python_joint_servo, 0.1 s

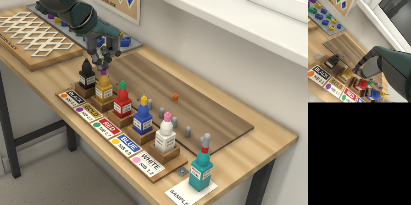R joints -10 43 120 -20 0, 562 105 129, 1 0 -100, 98 18 0, 0, tips 15 38 124, 17 55 125, 6 44 71. Torso joints 757. Camera 206 -633 606, 46 67 -58, 84 -53 6
arm.servo_j([-0.178, 0.747, 2.093, -0.348, -0.007])
arm.gripper.move(0.000)
arm.move_thumb(0.015, 0.038, 0.124)
arm.move_index(0.017, 0.055, 0.125)
arm.move_middle(0.006, 0.044, 0.071)
torso.move(0.757)

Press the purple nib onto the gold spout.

arm.servo_j([-0.174, 0.781, 2.081, -0.366, -0.009])
arm.move_thumb(0.016, 0.045, 0.122)
arm.move_index(0.017, 0.048, 0.124)
arm.move_middle(0.006, 0.044, 0.069)
